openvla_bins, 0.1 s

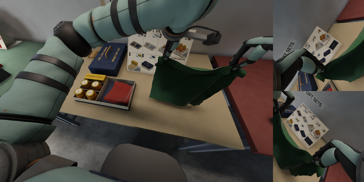R 324 -84 305, -8 57 82, 7 -82 57, 0, tips 13 31 104, 19 40 105, 4 39 106. L 114 -131 349, -7 55 83, -30 79 -54, 0, tips 12 -32 106, 18 -42 105, 4 -41 106. Base. Camera 511, -4 -58 -82

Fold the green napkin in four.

128 122 122 128 127 129 0 128 128 128 128 128 128 128 128 128 127 122 121 129 127 128 0 128 128 128 128 128 128 128 128 128 128 128 128
